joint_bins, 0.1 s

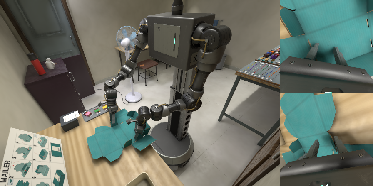R joints 25 13 -30 75 -52 -48 88, 554 -94 864, 32 36 -88, -2 -92 -39, 51. L joints 2 -2 -20 88 -10 -71 -2, 460 79 817, 29 -19 -94, -53 -85 0, 50. Torso joints 929. Base. Camera 690 583 1584, -41 -69 -60, -83 56 -8

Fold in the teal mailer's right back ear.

125 126 127 134 128 123 131 117 128 128 129 128 128 128 128 116 128 128 128 128
